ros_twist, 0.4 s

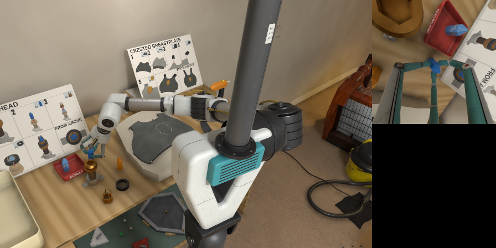R 671 168 850, 40 23 -88, 88 17 44, 20, tips 0 -16 199, 15 9 199, -14 8 199. Camera -388 365 1800, 67 -44 -60, -50 -86 7

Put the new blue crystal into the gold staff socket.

twist: {linear: {x: -0.113, y: 0.026, z: 0.194}, angular: {x: -0.09, y: 0.07, z: 0.57}}
gripper: {position: 0.006}
thumb: {thumb_x: 0.000, thumb_y: 0.000, thumb_z: 0.000}
index: {index_x: 0.000, index_y: 0.000, index_z: 0.003}
middle: {middle_x: 0.000, middle_y: 0.000, middle_z: 0.000}
